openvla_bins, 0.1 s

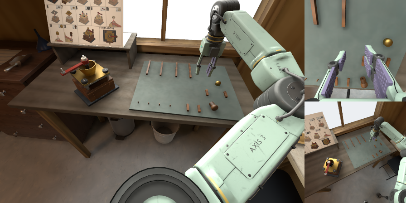R 249 -148 647, -1 66 75, 100 4 -3, 41. Base. Camera 486, 0 -67 -75

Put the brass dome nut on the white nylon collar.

146 130 133 129 124 123 88 128 128 128
